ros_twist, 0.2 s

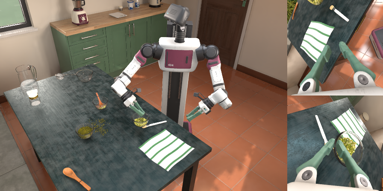R 478 -210 99, 31 71 -64, 95 -16 28, 3. L 476 72 89, 20 -72 -66, -96 0 -29, 25. Camera 1538 -83 963, -82 -9 -57, -10 99 -1

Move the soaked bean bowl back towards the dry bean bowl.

right_twist: {linear: {x: 0.023, y: -0.214, z: 0.071}, angular: {x: -0.02, y: 0.01, z: -0.66}}
right_gripper: {position: 0.000}
left_twist: {linear: {x: 0.000, y: 0.001, z: 0.000}, angular: {x: 0.00, y: 0.00, z: 0.00}}
left_gripper: {position: 0.025}
